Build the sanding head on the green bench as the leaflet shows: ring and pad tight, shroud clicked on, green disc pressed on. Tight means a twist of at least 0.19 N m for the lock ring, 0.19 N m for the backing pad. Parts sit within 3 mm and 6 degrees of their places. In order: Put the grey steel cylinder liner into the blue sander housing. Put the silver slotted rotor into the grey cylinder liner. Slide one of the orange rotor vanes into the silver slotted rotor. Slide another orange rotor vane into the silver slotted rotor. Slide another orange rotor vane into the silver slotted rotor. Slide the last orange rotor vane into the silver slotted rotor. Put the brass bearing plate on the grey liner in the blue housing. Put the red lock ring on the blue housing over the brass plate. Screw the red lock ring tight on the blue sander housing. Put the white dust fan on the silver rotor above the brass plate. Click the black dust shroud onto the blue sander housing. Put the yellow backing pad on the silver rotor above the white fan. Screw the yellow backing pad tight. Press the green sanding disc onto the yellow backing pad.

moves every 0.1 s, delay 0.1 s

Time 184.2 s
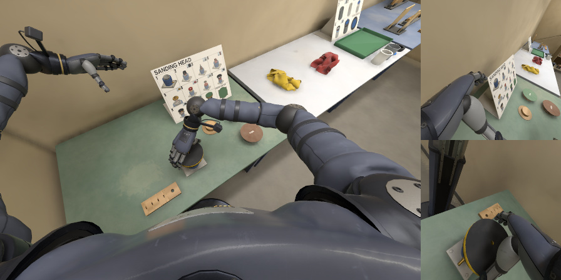C561 R475640310500600500452500412096t515472614i521621614m504622616r488622612l472616594e560586316 L411585366574566490487500401096t515528614i521379615m504378616r488378612l472382592e371564268

R501499500500450500500
R501499500500450499500
R501500501500450499500e459485500
R500500501500449499500
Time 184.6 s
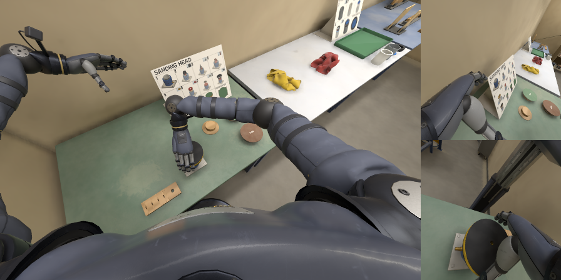C561 R476640310500600500525500403096t515472614i521621614m504622616r488622612l472616594e541582317 L411585366574566490487500401096t515528614i521379615m504378616r488378612l472382592e371564268

R500499501501449500500t500501500m500499500r500498501l499500500
R501499501500450500500t500505503i500496503m500495503r500494504l500495504
R501499501500451499500e480485499
R500500500500464499500t500505503i500496503m500496503r500495503l500494505
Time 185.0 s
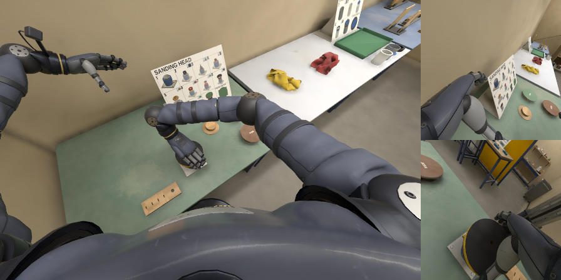C561 R476640310499600500585500448096t515474615i521620615m504620616r488620613l472613596e528576317 L411585366574566490487500401096t515528614i521379615m504378616r488378612l472382592e371564268

R500500500501484500500t500501501i500496503m500496503r500495503l500492505
R501500500501496500500t500497498i500496503m500496503r500495503
R501500500i500495503m500496503r500496503
R500500500500514500500i500494503m500496503r500496503l499500500
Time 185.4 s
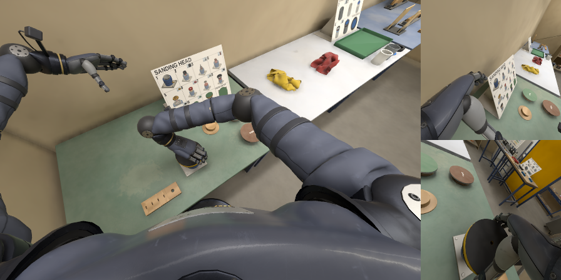C560 R476640311500600501598500479096t515476617i521615619m504614620r488613618l472603603e525573317 L411585366574566490487500401096t515528614i521379615m504378616r488378612l472382592e371564268

R500500499500534500500i500495503m500495503r500495503
R500500499500546500500i500501500m500495503r500494502l500501500e516512501
R500500499500549500500i499500500m500499500r500496501l500504498
R500500499500550500500t500505503i500497501m500498500
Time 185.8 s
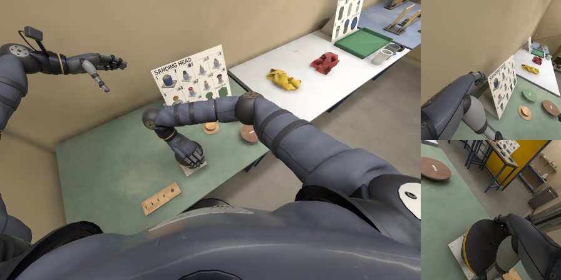C560 R476640310500600501580500440096t515474615i521611621m504610624r488607621l472603603e529576317 L411585366574566490487500401096t515528614i521379615m504378616r488378612l472382592e371564268

R500501499500550500500t500512505i500492502m500496500l500501499e534512503
R500501499500549501500t501518507i500489503m500493501l500498501
R500500499500549501500t500516506i499489503m500492501l500499501
R500501499500550500500t499515505i499488504m500490502r500498500l500501499
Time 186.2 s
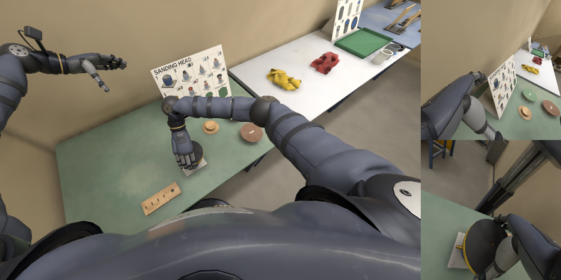C561 R476639310500600501517500401096t516479618i521610621m504611623r488606622l472604602e543581318 L411584366574566490487500401096t515528614i521379615m504378616r488378612l472382592e371564268

R500501499500550500500t497514504i499487505m500489502r500496501e545511494
R500501498500549500500t497513503
R500502498499549501500t496512503i500485505r500495501l500501499
R499502499500549501500
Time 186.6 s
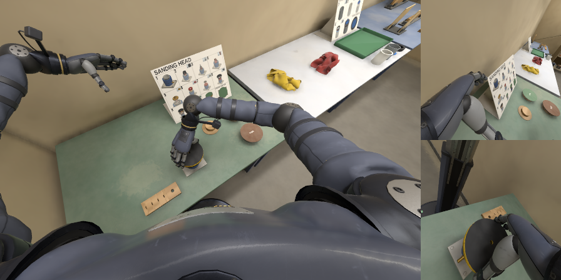C560 R475640310501600501445502417096t516481620i521612621m504611623r487606622l472605601e561587315 L411585366574566490487500401096t515528614i521379615m504378616r488378612l472382592e370564268

R499502499500549501500
R500502500500549501500
R500502500500548501500t496512502i499485504r501496501
R500503500501547500500
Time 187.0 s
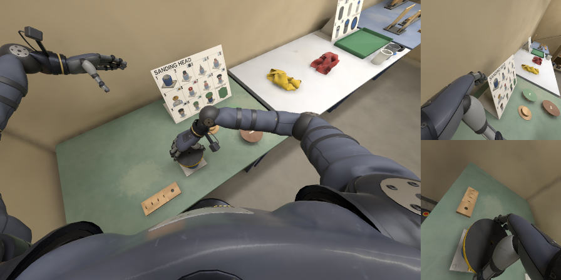C560 R475639310501600499403501477096t516480619i521611621m504611623r487605622l472606601e576591309 L411585366574566490487500401096t515528614i521379615m504378616r488378612l472382592e370564268

R499503500501548500500
R499502500501550500500
R500502501501550500500t497510502m500488502
R500502501502550499500t499505502i500493503m500494501r500498501
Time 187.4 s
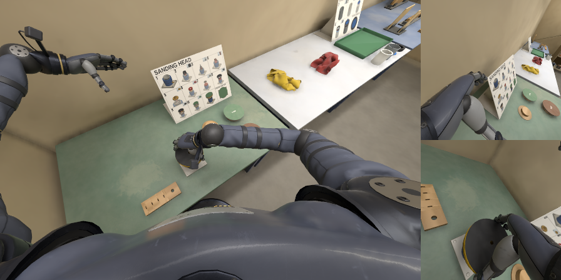C560 R475640310500600499412501548096t515481619i521611621m504611623r488605621l472606601e576602300 L411585366574566490487500401096t515528614i521379615m504378616r488378612l472382592e370564268

R500502501502550499500t501500500i499500500m499500500r499500500
R501502500501539499500t500499499i500501499m500502499r500502500l500502499
R501501500501519499500t499498498i500502498m500503498r500503499l500503498
Rt502497498i500503498m500504498r501504498l500504497
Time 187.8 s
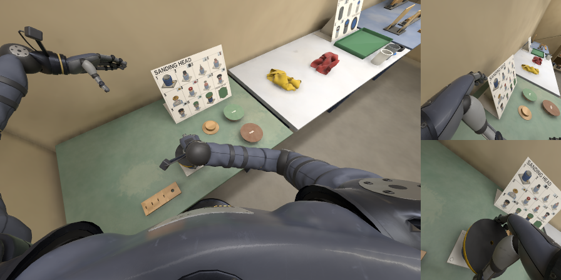C560 R475640311499600499463501593096t516479618i521613620m504612623r487606621l472606600e563615289 L411585366574566490487500401096t515528614i521379615m504378616r488378612l472382592e371564268

Rt501494496i500508494m500509493r500512493l500509493
Rt497493495i500507495r500510494l500509493
Rt498497498r500509494l500506495
Rm500501499r500506496l500503498
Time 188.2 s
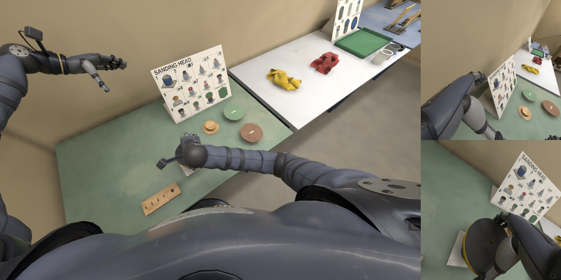C561 R475640311500600500467500595096t516472614i521619615m504620617r487616616l472615594e561615288 L411585366574566490487500401096t515528614i521379615m504378616r488378612l472382592e370564268

R499500499500488500500r500504497
R500500499500468500500e527484517
R501500500500455500500
R501500500499451500500
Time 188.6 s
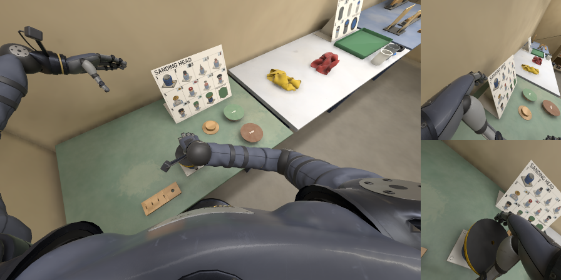C560 R475640311500600500447500585096t515472614i521621614m504621616r487622612l472618591e567612291 L411585366574566490487500401096t515528614i521379615m504378616r488378612l472382592e371564268

R501500499499450500500
R500499499499450501500
R500499499499451501500
R501499500499452501500
